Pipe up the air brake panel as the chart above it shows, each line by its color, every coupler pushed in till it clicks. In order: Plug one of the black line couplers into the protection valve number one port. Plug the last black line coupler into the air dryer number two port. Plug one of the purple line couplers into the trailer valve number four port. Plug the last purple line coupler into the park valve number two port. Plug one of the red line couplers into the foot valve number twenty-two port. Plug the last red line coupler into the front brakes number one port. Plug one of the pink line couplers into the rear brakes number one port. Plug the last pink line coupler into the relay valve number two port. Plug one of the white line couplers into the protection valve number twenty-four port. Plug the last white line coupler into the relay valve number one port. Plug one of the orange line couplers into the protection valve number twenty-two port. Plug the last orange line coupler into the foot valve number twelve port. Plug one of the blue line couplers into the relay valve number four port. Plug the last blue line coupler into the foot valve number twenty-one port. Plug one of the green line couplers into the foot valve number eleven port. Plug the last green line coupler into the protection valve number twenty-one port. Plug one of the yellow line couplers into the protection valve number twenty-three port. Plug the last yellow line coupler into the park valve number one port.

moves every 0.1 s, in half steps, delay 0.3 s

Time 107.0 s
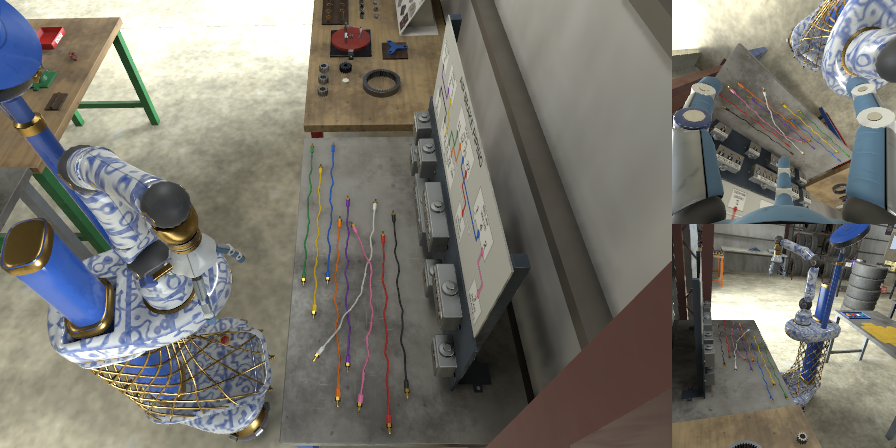C554 R430700360501600500477500597142t500418647i571541647m429541647e369664406

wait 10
B503503497
B510510489
B521519478
B530527467
B537533460
B542537455
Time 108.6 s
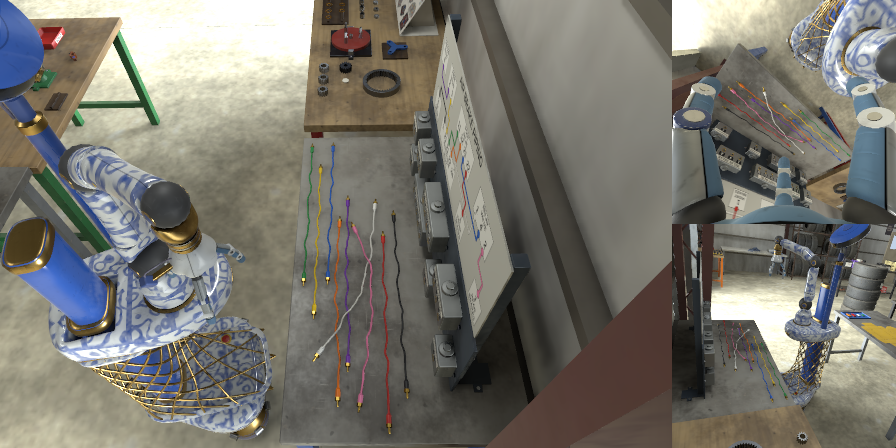C554 R431700361501600500479500598142t500418647i571541647m429541647e373664411

B544538453
B543537454
B539534458
B532529465
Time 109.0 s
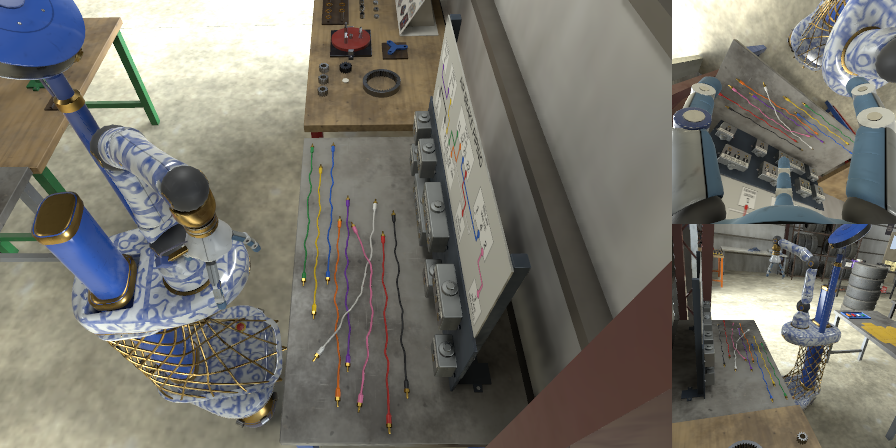C554 R440700372501600500493500600142t500418647i571541647m429541647e387664428

B523522475
B513512486
hold
hold
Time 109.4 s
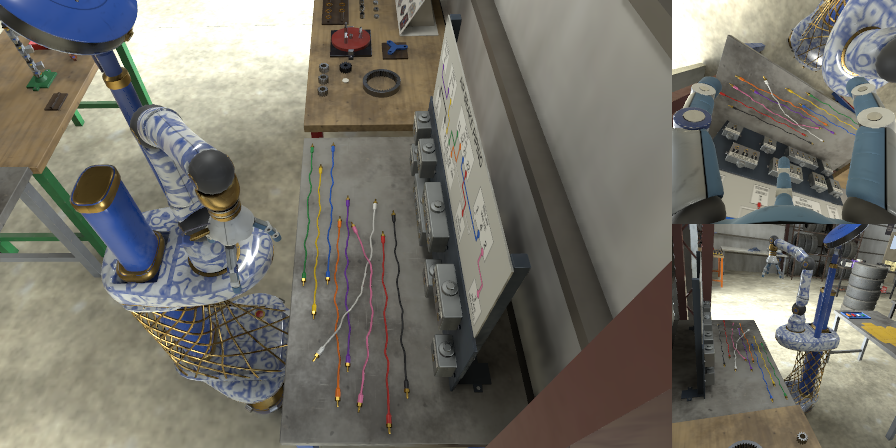C554 R447700379500600500503500600142t500418647i571541647m429541647e401664439

hold
hold
hold
hold
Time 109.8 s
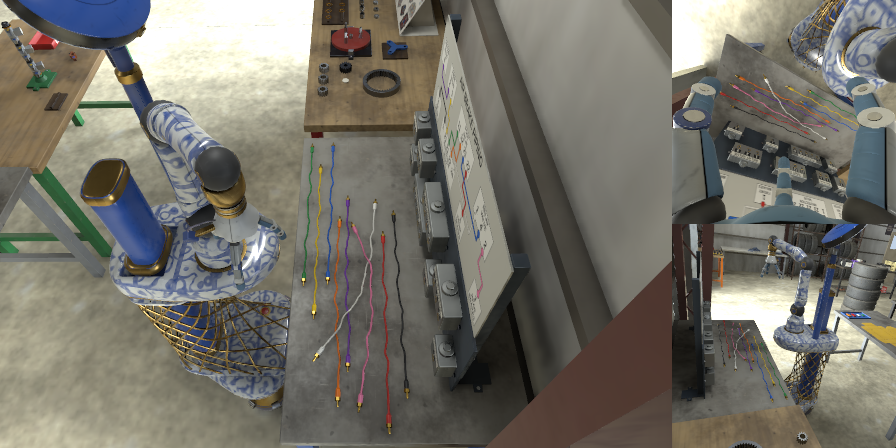C554 R447700379501600500504500600142t500418647i571541647m429541647e402664440

hold
hold
R512512512505504507500t500505500i495497500m505497500
R525526526508508514500t500511500i491495500m509495500
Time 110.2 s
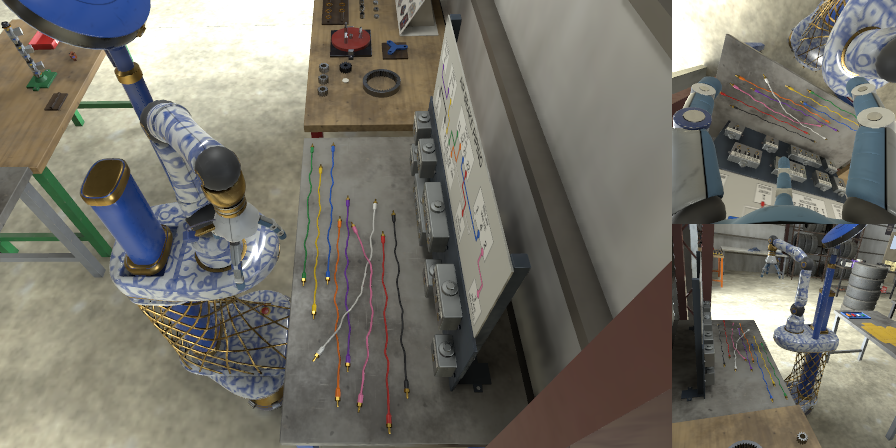C554 R448700379500600500504500600142t500418647i571541647m429541647e402664440

R540542542509512516500t500511500i490494500m510494500
R547552554510514513500t500509499i491495499m509495499
R553560562508516509500t500507500i491495500m509495500
R557564565505518507500t500505500i490495500m510494500
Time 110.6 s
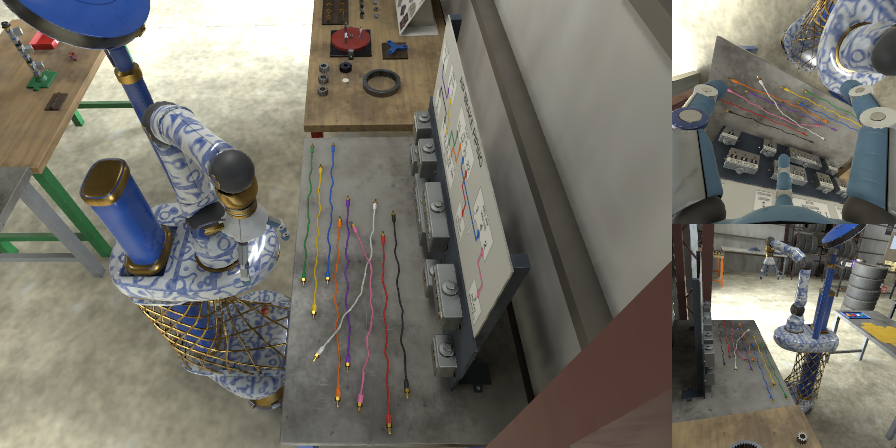C554 R454706385492599506511495599124t500430647i560535647m440535647e404664438

R557566567504518505500t500506500i490494500m510494500
R557566567503518503500t500507500i490494500m510494500
R557564567503518501500t500508500i490494500m510494500
R557564567504518500500t500508500i490494498m510494498
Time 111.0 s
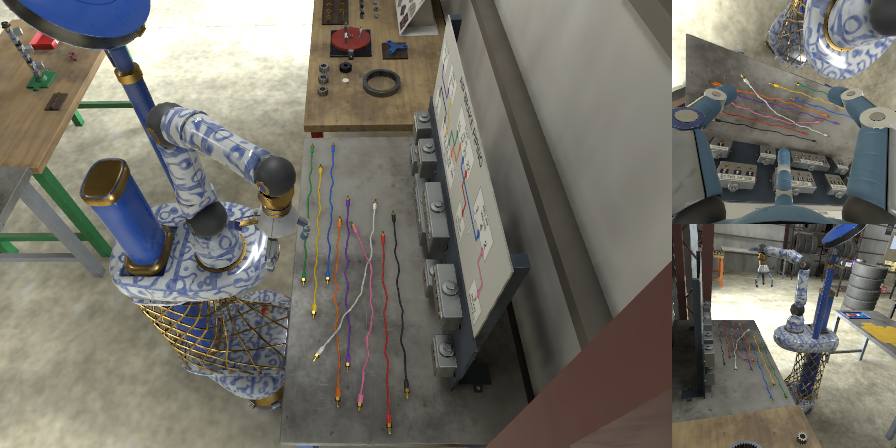C554 R464719397487599510523493597104t500437647i550529647m450529647e406664438

R557564567504518500500t500508500i490494494m510494494
R559566566504520500500t500508500i490494490m510494490
R559566566502520499500t500508500i489494488m511494488
R559566566504518498500t500511495i490494492m510494492
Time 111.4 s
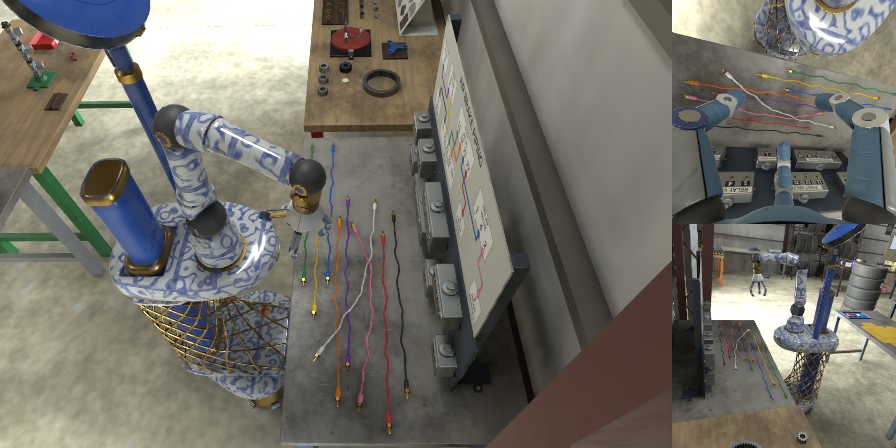C554 R479735414487598515538491592073t500448647i535520643m465520643e411665435

R557564567504518500500t500512491i490494496m510495496
R559564566504518500500t500512489i492495499m508495499
R559566566504518498500t500512490m505497499
R559566566504520498500t500509495m503498500
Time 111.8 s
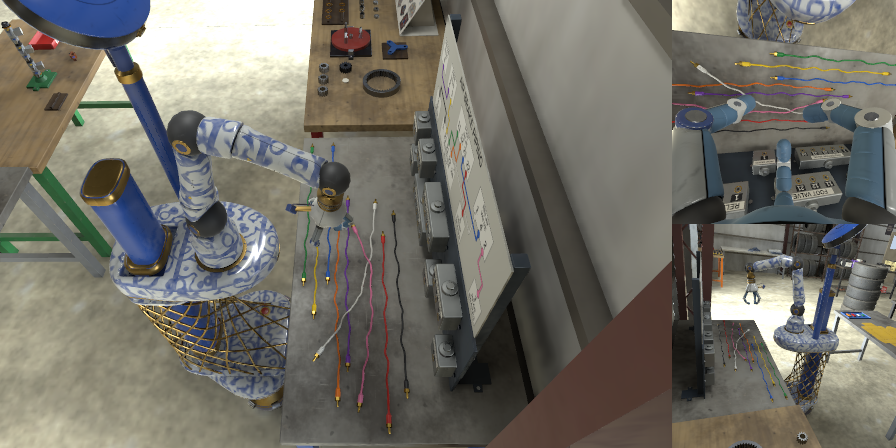C554 R491749428487597519550490586044t500462640i523513633m477513633e421666431

R559566566504520498500t500507498
R559566566504518498500t500505500i499500500
R559564566504518498500t500505500
R559564566506520499500t500503499i499500499m501500499
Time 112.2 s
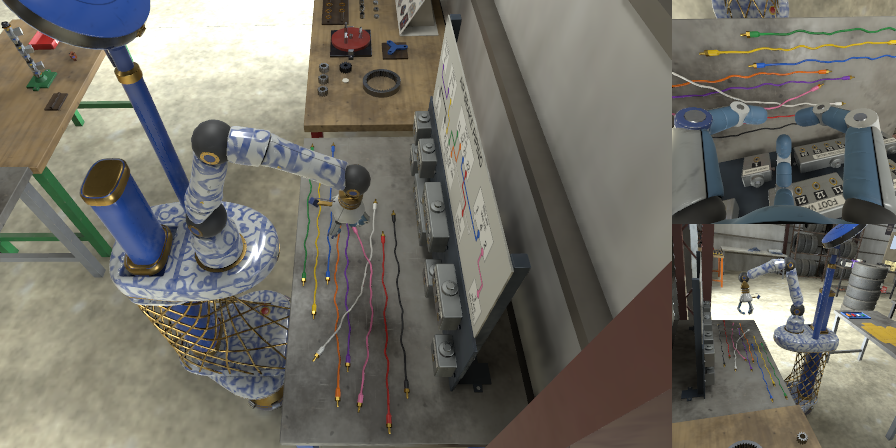C554 R504763442489597523562489578031t500474633i519511633m481511633e434671428

R559566566506520499500t500502500i499500500
R558566564506518498500t500501500i500499500
R558566564506518498500i501500500
R559566566506520498500m499500501
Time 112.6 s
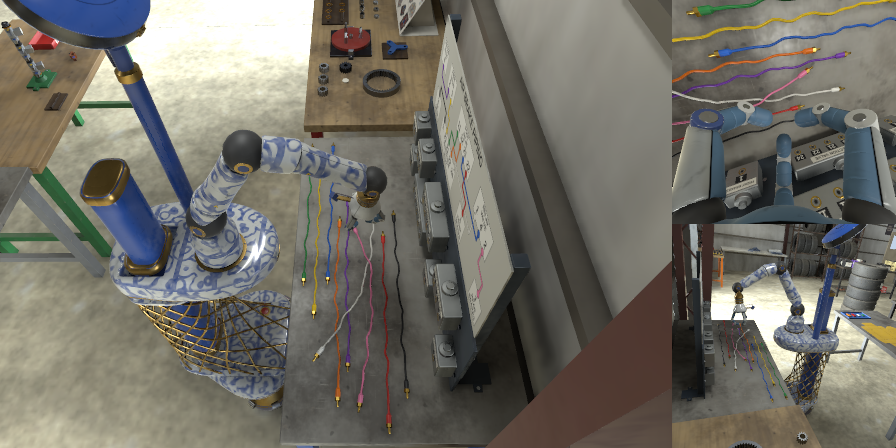C554 R515776455491596527571487569027t500478633i518511632m482511632e450679428

R561566565506520498500
R561566565507520497500
R558566564508518499500i499500500
R558566562508518499500
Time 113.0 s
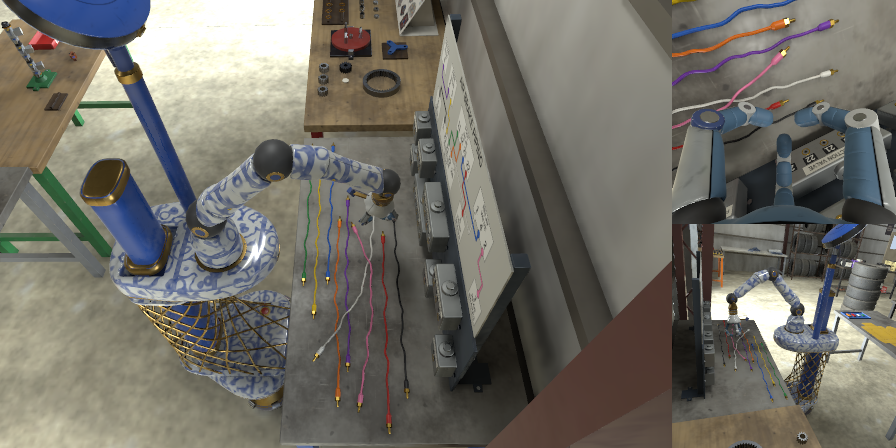C554 R528790469495595531580485558027t500478633i519511632m481511633e464690432

R553564556507518497500
R543560544505514496500
R528552525503508497500
R513540510503504497500
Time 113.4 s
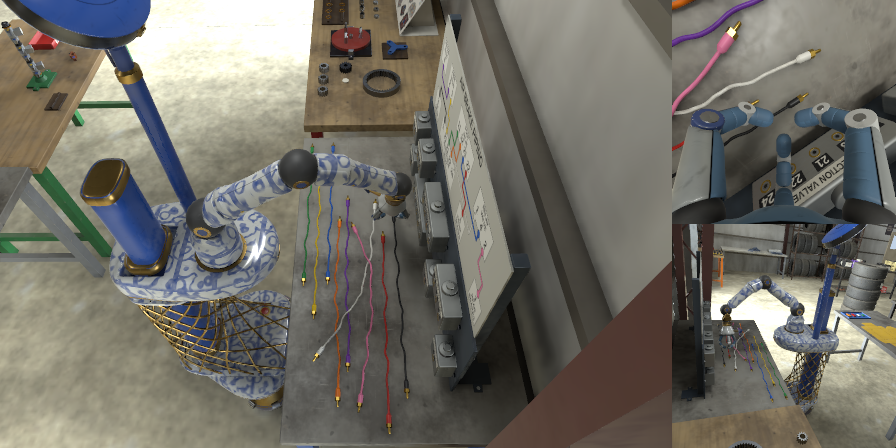C554 R540804483498593537587483547027t500478633i518511632m481511633e475704438

R504522500
hold
R502500499
hold
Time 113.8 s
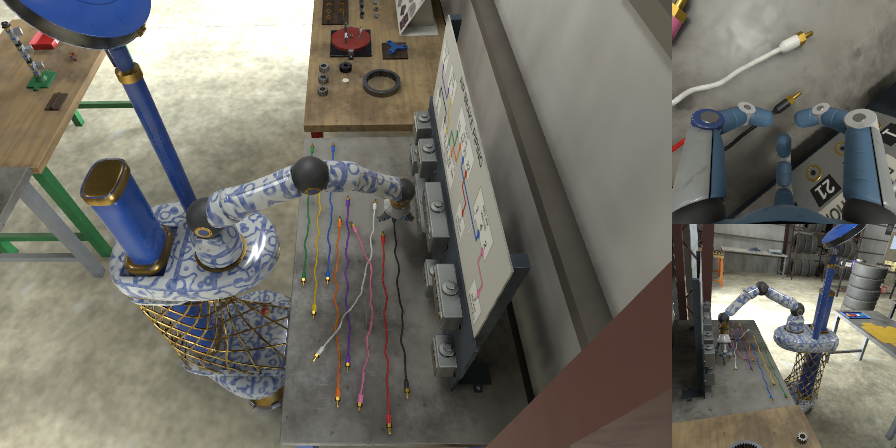C554 R544813486501592538588481543027t500478633i518511632m481511633e479711439

R500502500
R501516506500496500500
R502532514500492500500
R504544520500490500500
R502546521500492500500
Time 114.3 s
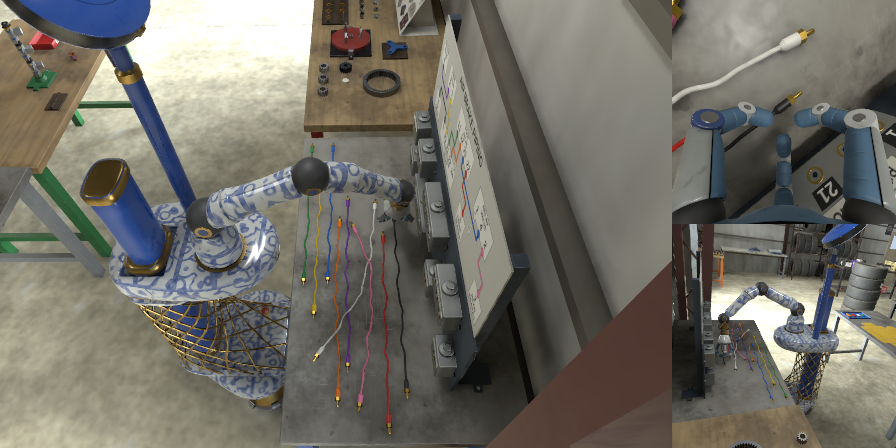C554 R544815487500592538587481545027t500478633i518511632m481511633e480712440

R503538516499496498500
R502526510499498498500t500503500i498499500m503499500
R500516504t500505500i496497500m505497500
R498512501t500505500i497498501
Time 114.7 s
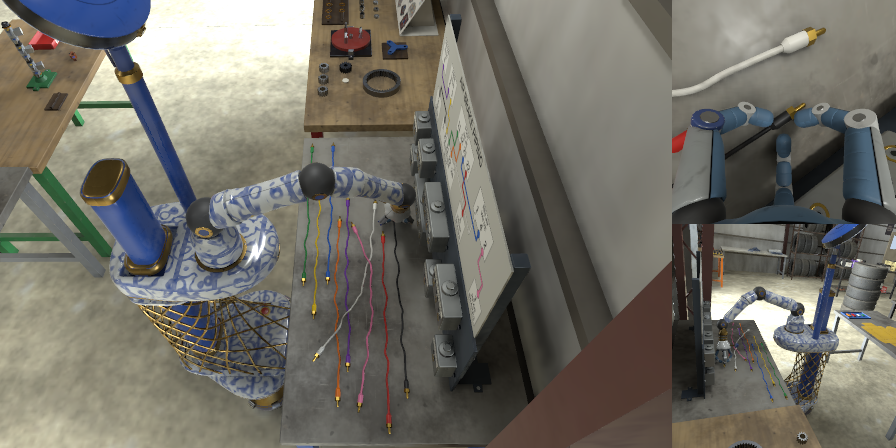C554 R545824491499593538585481549027t500478633i518511632m481511633e483720442

R499514498t500504500m504497500
R499514498t500499500
hold
R499514498t500501499i500500502m502499499
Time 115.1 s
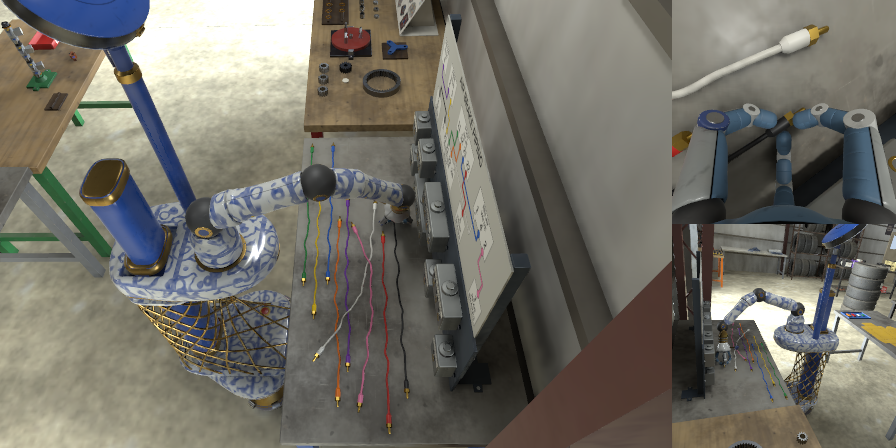C554 R545825492499592538585480549019t500483633i517510630m486508633e483721443

Rt500505498i497498500m506497496
Rt500508496i493496498m509495493
R499510498t500507496i492495498m509494493
R499506498501500502500
R499502498514500503500
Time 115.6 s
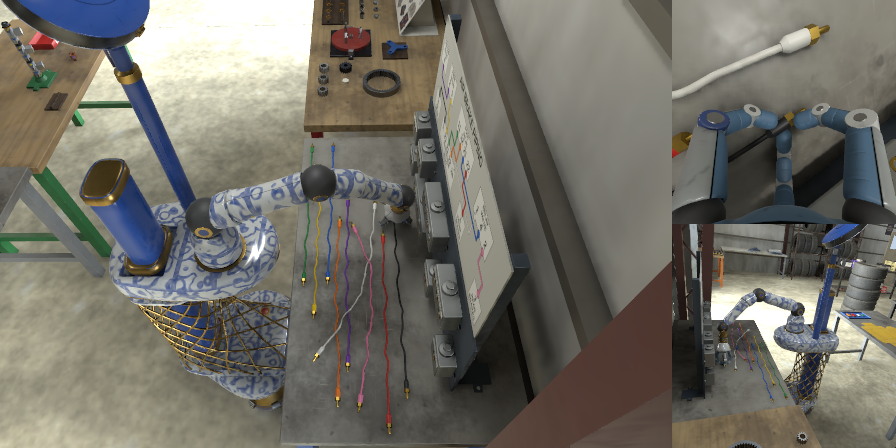C554 R545825492499592539585480549016t500485632i517510629m489507632e484722443

R498498496527500501500i496498501m509494494
R498496496536500502500t500506496m509493493
R499494498538500501500
R501494497538500501500
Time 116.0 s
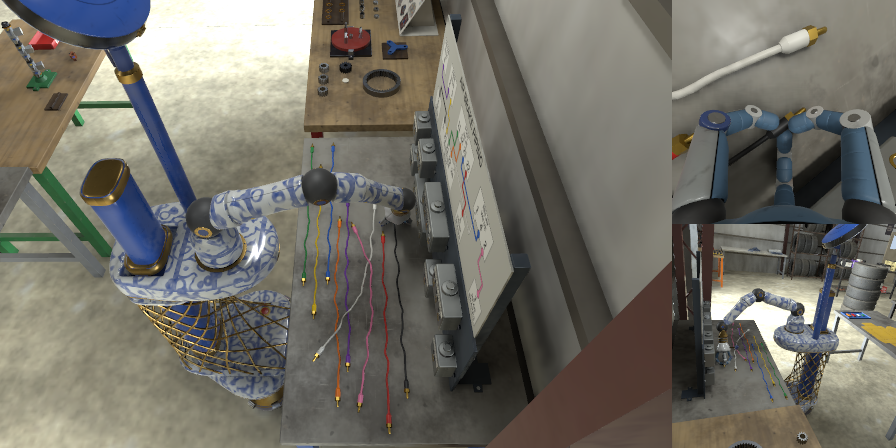C554 R545825492498588547585476547012t500485632i511506627m489508632e484723437

R501494497538500501500
R501494497538500503500
R501492497536500502500i499501501m508491493
R501482497522500501500
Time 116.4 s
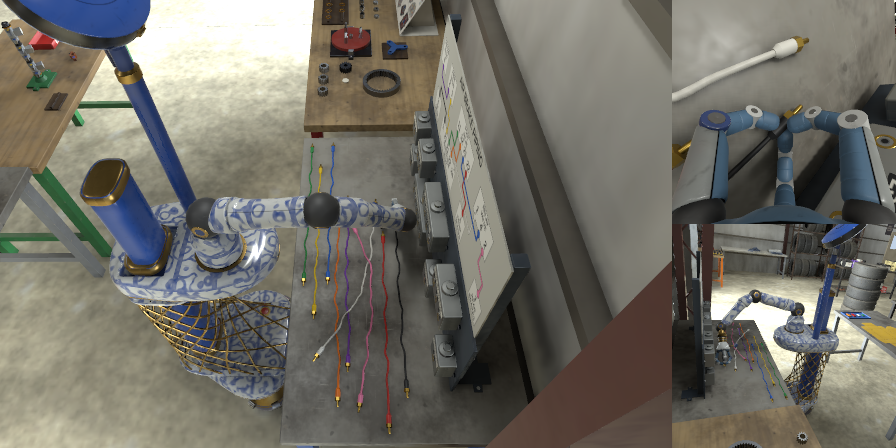C554 R545823492497570571585464538011t500486631i511506628m490508632e485732422

R499474498
R499480498t500505497i501501501m506491493
R499494498502500499500t500504498i502502502m505491494
R500500500i502503502
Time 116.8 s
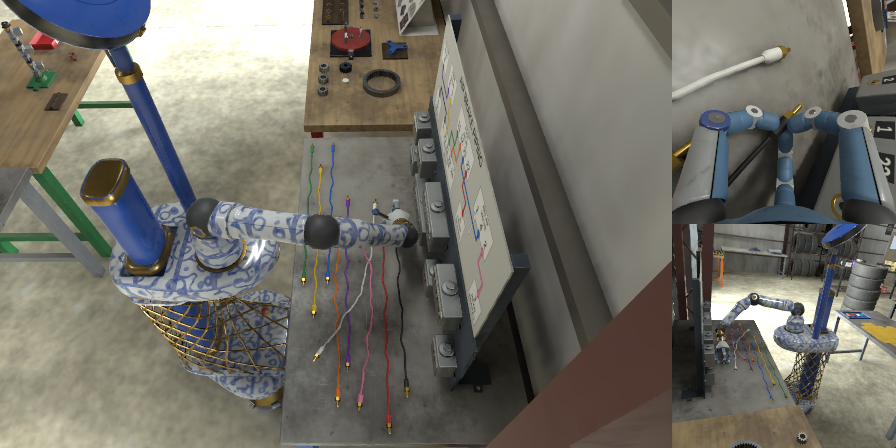C554 R545820492497560580586460533011t500486631i511506628m490508632e484737416

Ri502502502
hold
Rt500504498m504493495
R496490500500502500500
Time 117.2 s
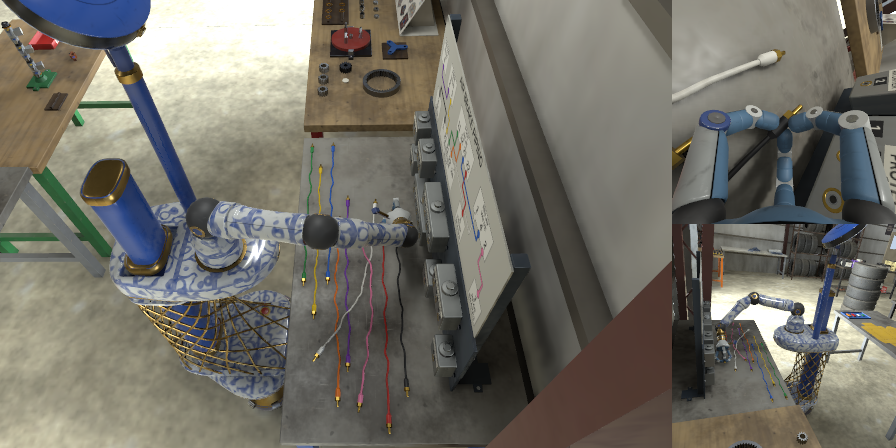C554 R545819492497560580585460533013t500485632i512508630m489507633e484737415

R487470501498504501500
R485450505498510501500t500502498i503501501m503495496
R487436510498522501500t500502499m503495497
R490432513496532500500
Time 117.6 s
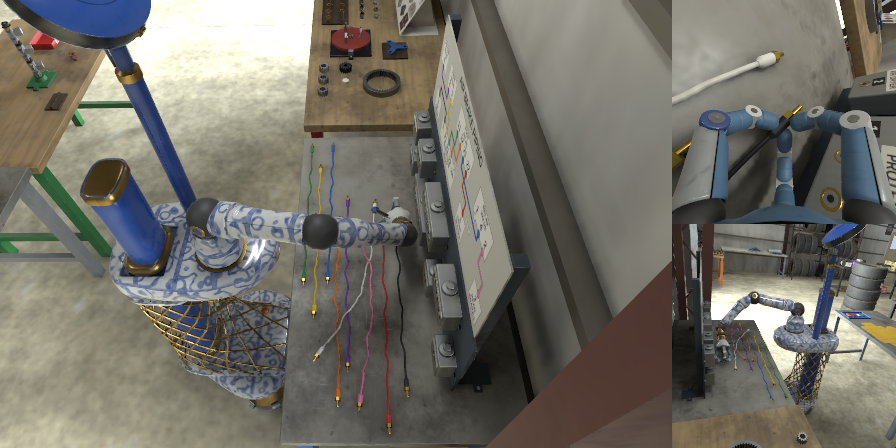C554 R544816492498560580586460532013t500485632i513509630m489507633e483733414

R493432514494536501500i500499500m503496497
R493442514494536502500
R495454513496536502500t500503498
R496466515496538502500i501500500m502496497
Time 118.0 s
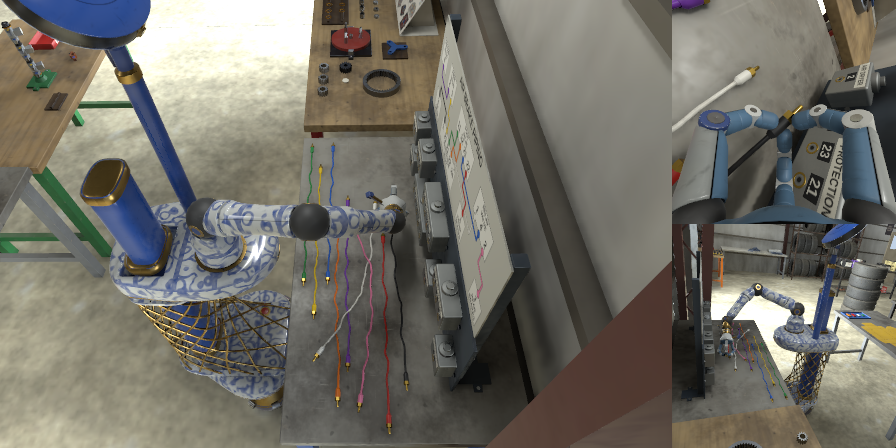C554 R542802495515562577591461514016t500484632i515509631m489507632e477716411

R496476515494538502500
R494486516494538502500i500501500
R494494516494538502500i499500500m503495497
R496502515494538502500t500502499i500501500
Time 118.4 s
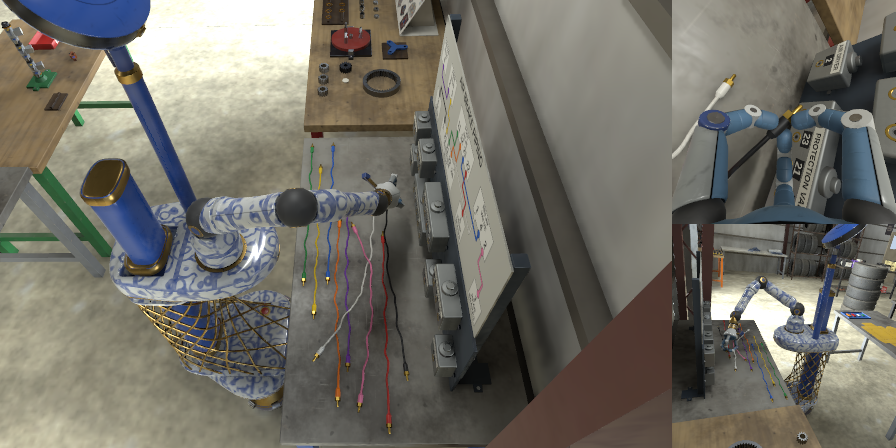C554 R542795497535565568592462489015t500484632i516509631m489507632e471705412

R496506517495538504500t500503499i499500500
R496510517495538504500t500504498i498499499m504495496
R495510518495538504500i497499499m505494496
R495512518497538503500t500505497i497498498
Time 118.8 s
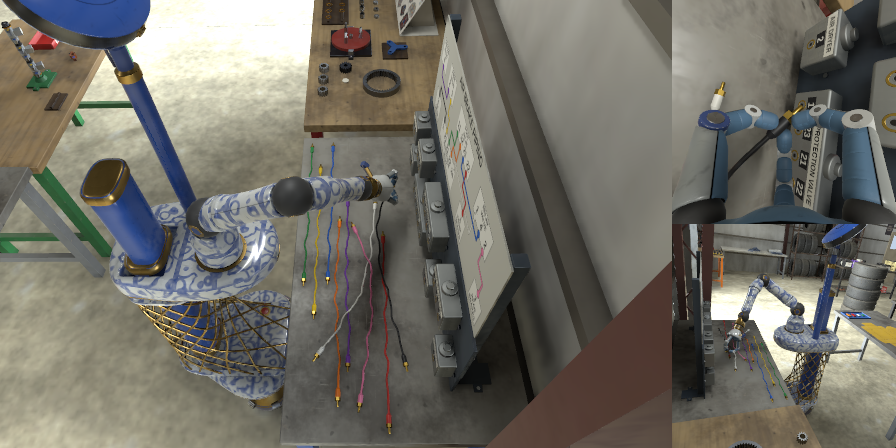C554 R541795500550568553586464465016t500484632i515509631m489507632e470701417

R496514517497538503500i497498498m506493495
R496516517495538504500
R497514519495538504500t500505497i498500500m506492494
R497514519497538503500i499500501
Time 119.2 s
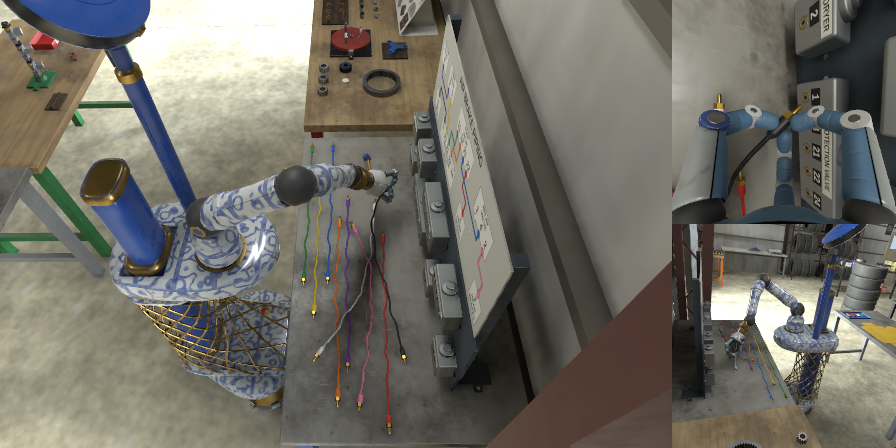C554 R541798503561571536574466443013t500485632i513508629m489507632e473702426

R496516517498538505500i499499500
R501518517498538505500
R507520517498536505500
R522524515497532503500
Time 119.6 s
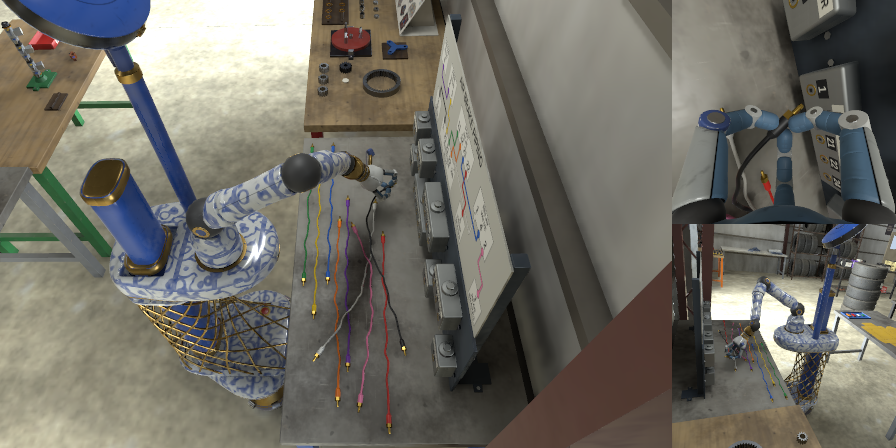C554 R541801507565574517557467425012t500485632i512507629m489507632e475704438

R542528510499526503500
R549524507499518503500m504493495e519546524
R545518502m505492494e516538511
R530510500i499500499
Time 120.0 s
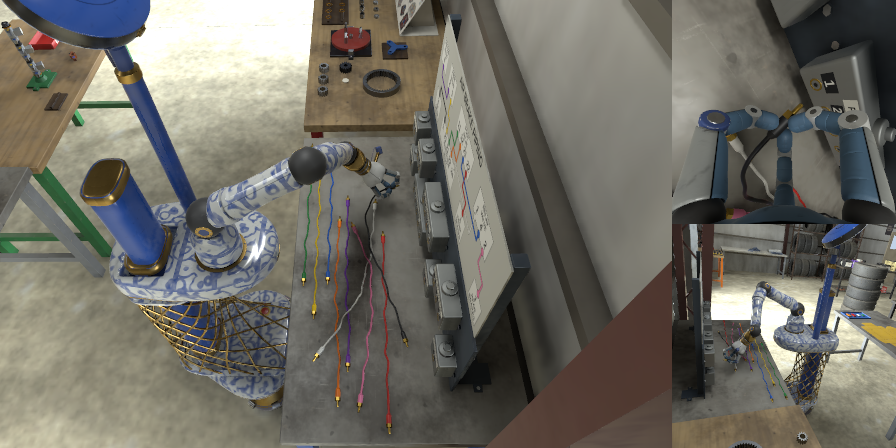C554 R547807509565576500537468413012t500485632i512507629m490507632e479711448

hold
R504500500t500505498i500501500m504493496
Rt500503499i501501501m503494497
hold
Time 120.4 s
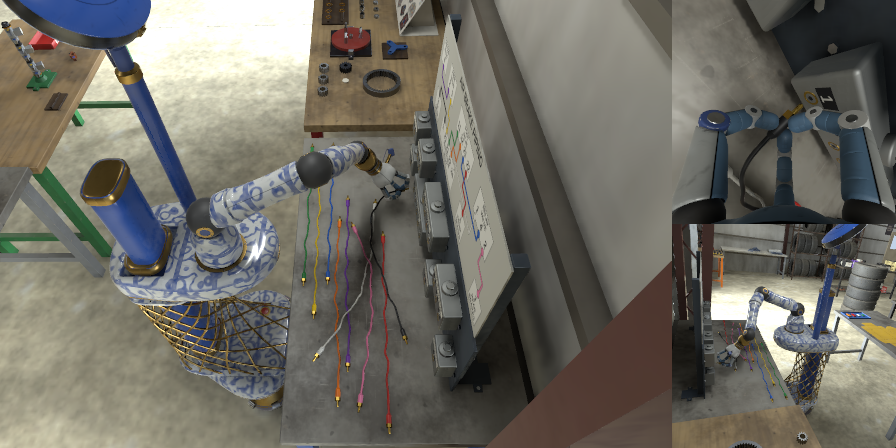C554 R552809509564577498536468413012t500485632i512507629m489507632e481716450

Rm503494496
hold
R506498499501502497500
R513496501500506496500
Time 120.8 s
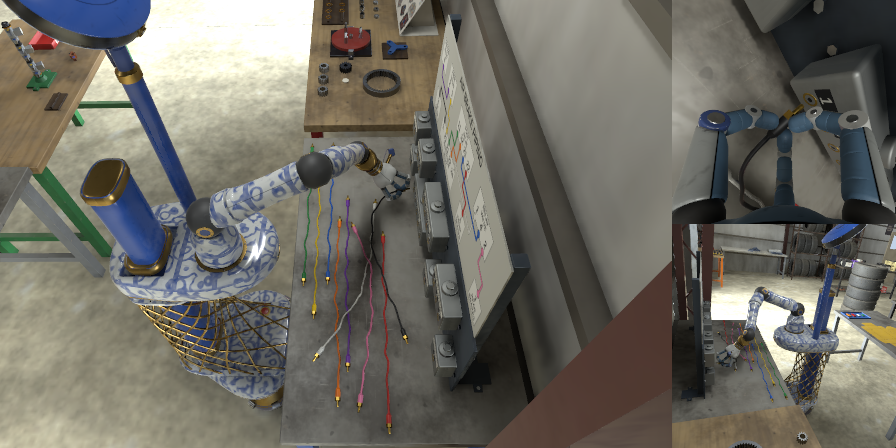C554 R552809509565576498536467413012t500485632i512508629m489507633e481717450

R513498501500506496500
R510500502500504496500
R508502499
R506504498
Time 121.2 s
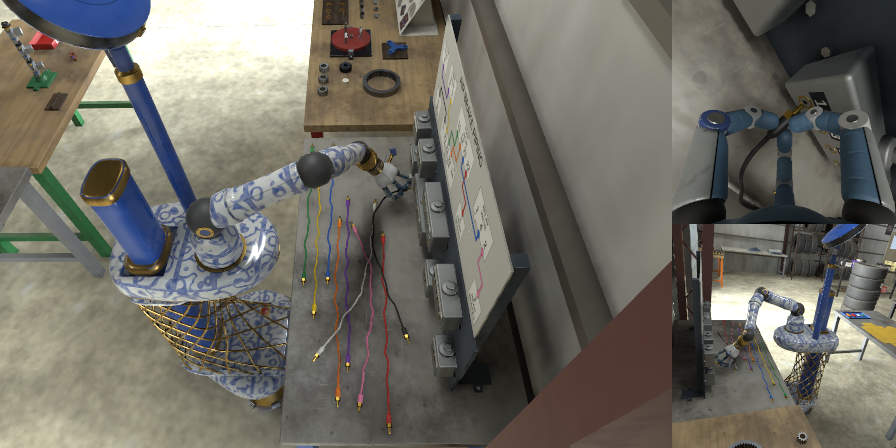C554 R555809509566575496533467411012t500485632i512508629m489507633e481718451

R507506495
R507506495i501500499
R506502498
R506496499
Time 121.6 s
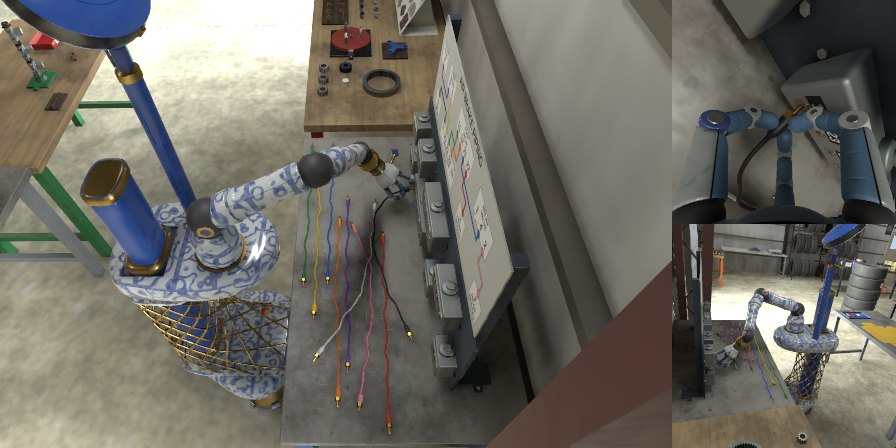C554 R556810509567574496532467411012t500485632i512508629m489507633e481719451

R505492502499500498500
R506488504499500494500t500504498i500500501
R506488504500500491500t500505497i499500500m505493495
R505488502500498489500i498499500m507493495
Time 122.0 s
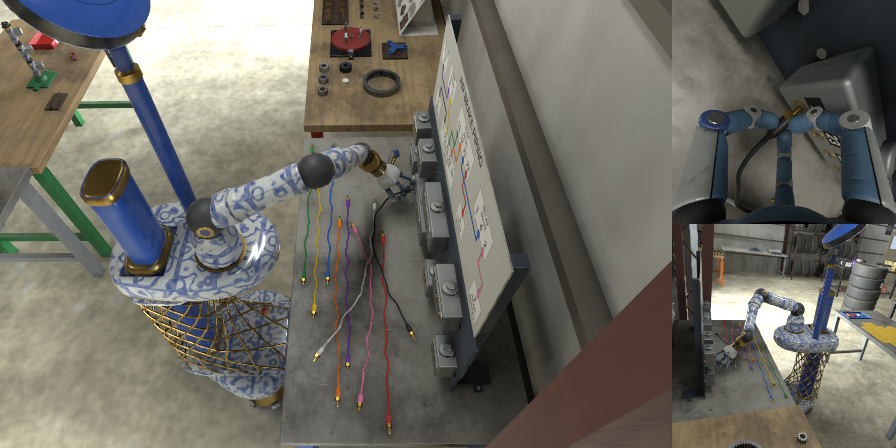C554 R557809509567574496532466411012t500485632i512507628m489507632e482719452

R504492500499498492500
R504496498500500496500i500499501m508495495
Rt500506497
hold
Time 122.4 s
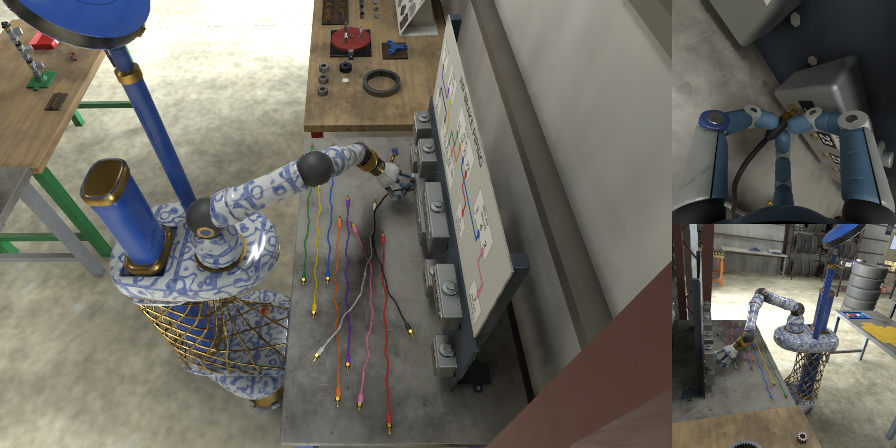C554 R557807509572569496530464412012t500484632i510506628m487506633e481718452

hold
hold
R504498500499500492500t500506496i498499499m510493493
R504498500500500485500t500509494i495497496m512491490
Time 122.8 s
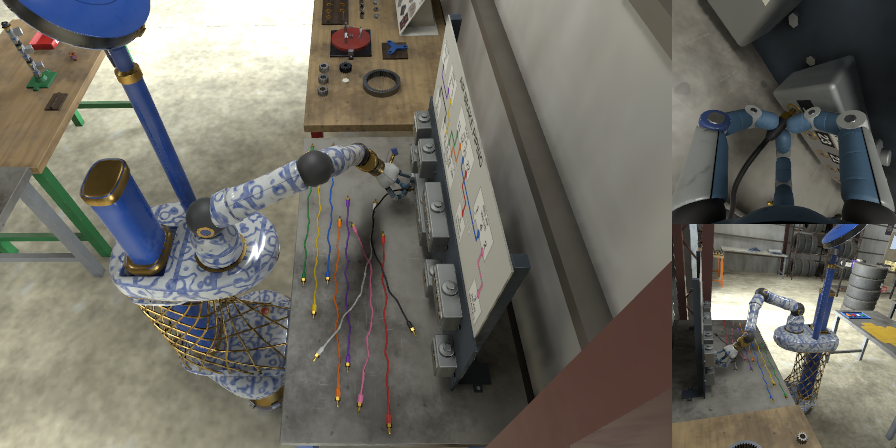C554 R557807509572569496530464412012t500485632i511506629m487506633e481718452

R506500499500500480500
R508498499500500480500
R507498501499500483500i499500500
R504498500500500485500
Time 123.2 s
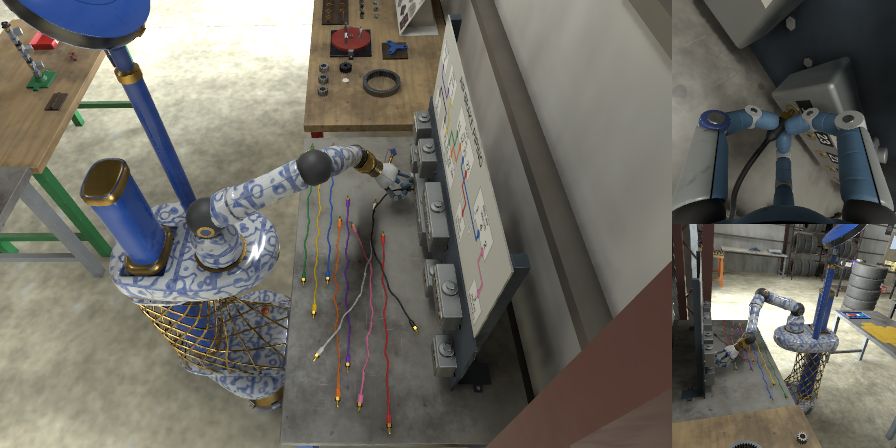C554 R558807509578562496527461412009t500485632i507504626m488507633e481718454

R504498500500500489500
hold
R504496500
hold
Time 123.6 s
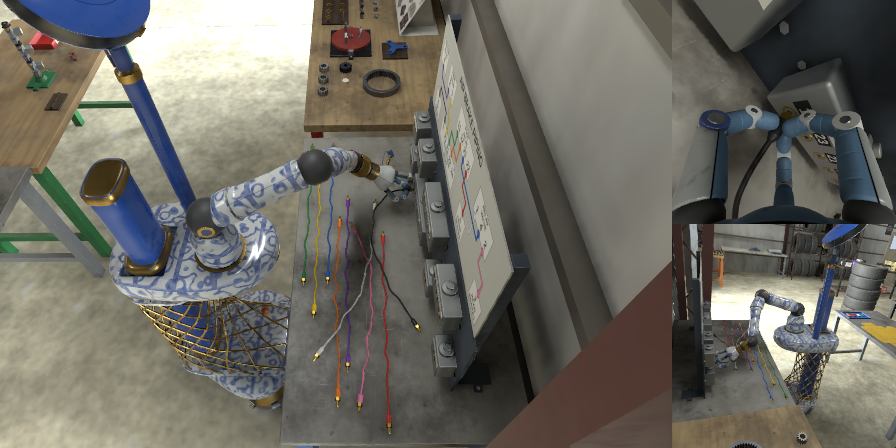C554 R559807509584554496523458412008t500485632i506504626m488507633e481720455

hold
hold
R500498500501500497500t500506496m509493493
R496500500499498494500t500502499m503497498
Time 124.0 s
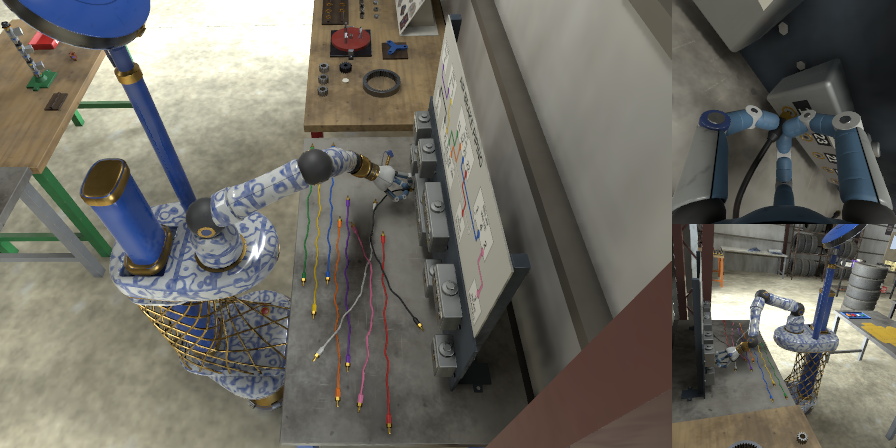C554 R559807509584554496523458412008t500485632i506504626m488507633e481720456

R487504501499498494500t500499500m499500500
R481506502499498494500t500498500i501501500m499500500
R477508501501498493500t500498500i502501501m497500500
R480506500499500494500t500498499i503502500
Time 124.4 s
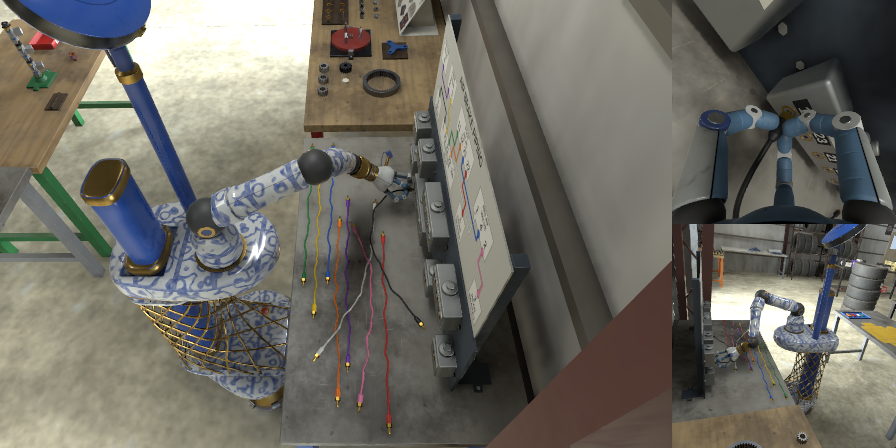C554 R557807509586551496522457412009t500484632i506504626m488509633e481720456

R489504500t500498500i502501500m498501500
Ri503501501m497501500
Ri504502504
Rt500503500i504502506m503498499
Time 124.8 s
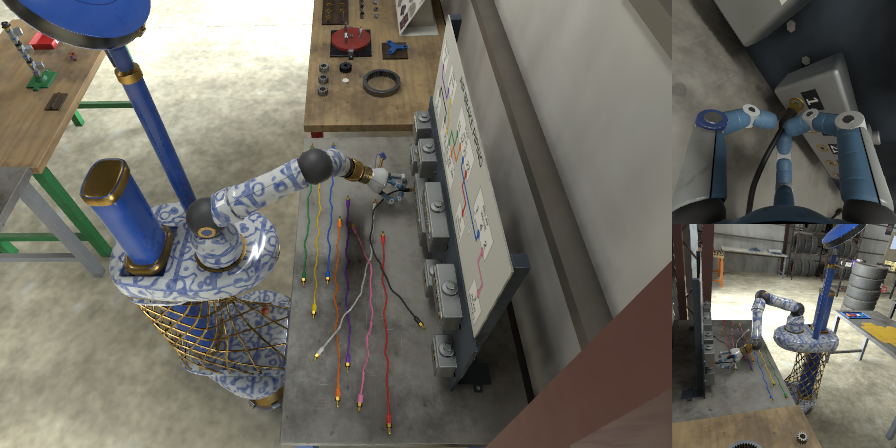C554 R554808509588548496521456413015t500482632i509506626m485509633e481721457

Rt500505500i501500505m505497499
R499500498t500505501i503502503m505498500
Rt500504500m504498500
Rt500504500m504498500
